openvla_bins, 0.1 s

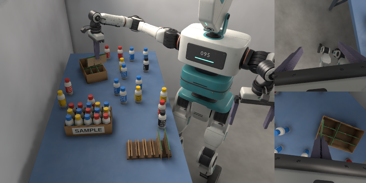R -258 -222 1535, -5 82 57, -56 -49 67, 2. L 466 133 1007, 0 80 60, -99 -10 13, 128. Base. Camera 919, 0 -80 -60

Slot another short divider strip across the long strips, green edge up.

119 120 143 127 133 132 0 128 128 128 128 128 128 255 128 128 128
